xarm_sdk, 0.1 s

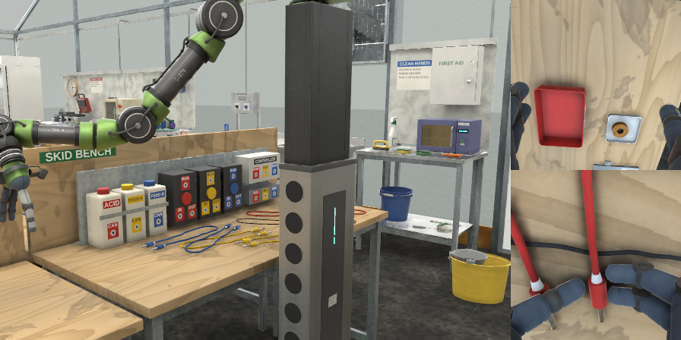R 392 -581 2, 8 10 -99, -39 92 6, 18, tips 0 -18 129, 12 17 130, -12 17 130. L 317 715 221, 0 0 -100, -100 0 0, 126, tips 0 75 145, 12 -74 147, -12 -74 147. Base. Camera -933 1217 546, 65 -74 -16, -75 -66 0
right.set_servo_cartesian([391.5, -581.5, 1.9, 176.6, 6.2, -157.1])
right.set_gripper_position(122)
right.move_thumb(0.0, -18.1, 129.1)
right.move_index(11.5, 17.1, 130.4)
right.move_middle(-11.5, 17.1, 130.4)
left.set_servo_cartesian([317.2, 714.6, 220.9, 179.9, -0.1, -90.0])
left.set_gripper_position(850)
left.move_thumb(0.0, 75.2, 145.4)
left.move_index(11.5, -74.1, 146.5)
left.move_middle(-11.5, -74.1, 146.5)
base.move(0.0, 0.0, 0.0)

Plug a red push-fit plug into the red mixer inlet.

right.set_servo_cartesian([390.8, -580.2, -3.8, 176.4, 6.2, -157.1])
right.set_gripper_position(66)
right.move_thumb(0.0, -14.4, 129.3)
right.move_index(11.5, 12.1, 130.4)
right.move_middle(-11.5, 12.1, 130.4)
base.move(0.1, 0.1, 0.0)
